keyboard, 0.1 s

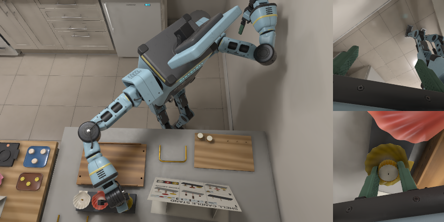R -249 1285 124, 0 100 0, -40 0 91, 35. L 455 1004 1062, -1 100 1, -73 0 -68, 110. Base. Camera 1378, -2 89 45, 100 2 0

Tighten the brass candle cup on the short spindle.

R> z15
